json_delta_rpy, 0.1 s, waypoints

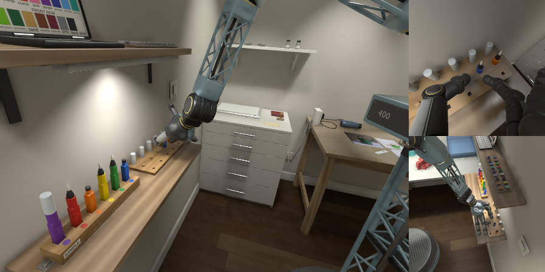R 771 -334 58, 45 -54 -71, -76 -65 1, 26, tips 0 -26 176, 30 125 157, 0 23 178, -30 125 157. Base. Camera 643 451 443, -3 -91 -41, -100 0 7

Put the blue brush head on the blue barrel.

{"arm": {"position": {"x": 2.7, "y": -16.9, "z": -6.4}, "rotation": {"roll": -2.5, "pitch": 1.1, "yaw": 1.5}, "grip": 0.16, "thumb": {"thumb_x": 0.0, "thumb_y": -0.1, "thumb_z": -0.1}, "index": {"index_x": 0.0, "index_y": -0.6, "index_z": 0.4}, "middle": {"middle_x": 0.0, "middle_y": 0.8, "middle_z": 0.1}, "ring": {"ring_x": 0.0, "ring_y": 0.1, "ring_z": 0.3}}, "base": {"forward": 0.1, "left": 0.0, "turn_left": 0.1}}
